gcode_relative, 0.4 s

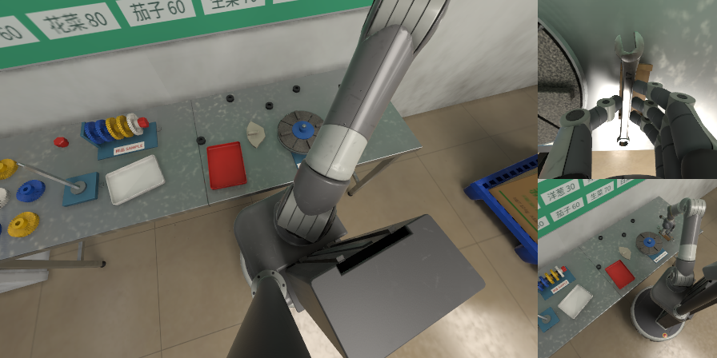R 394 -458 57, -1 -7 -100, -15 -99 7, 11, tips 0 -19 175, 30 17 178, 0 15 177, -30 14 178. Base. Camera -7 131 807, 36 -17 -92, -44 -90 0

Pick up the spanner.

G91 G1 X1.9 Y2.3 Z36.3 A-0.1 B-0.2 C2.5 S0.3
